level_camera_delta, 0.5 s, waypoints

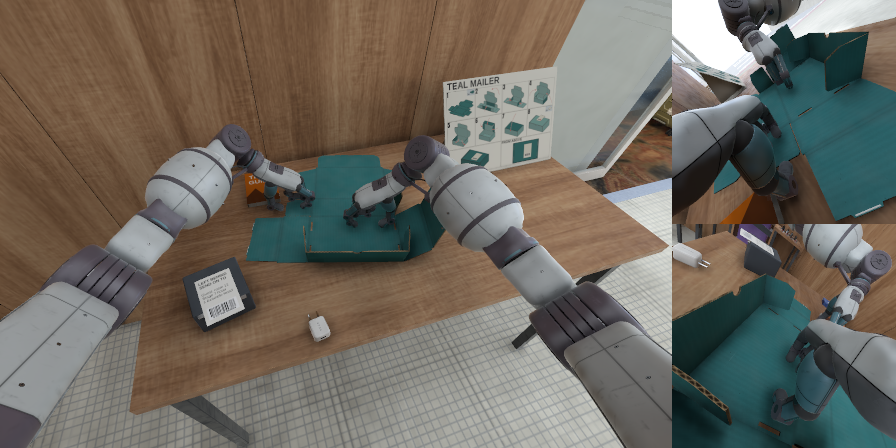R 91 639 584, -3 100 2, -100 -3 -2, 35, tips 23 20 140, 23 97 143, 9 54 93. L -132 645 656, 11 99 1, -99 11 -1, 29, tips 24 -24 134, 24 -93 135, 8 -54 93. Base. Head 2 48. Camera 1450, 0 74 68, 100 0 0

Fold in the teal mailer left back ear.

R498519498499500497509t502500500i497517503m500500500 L512512503500500501501t500500500i500501500m500500500 B500500500
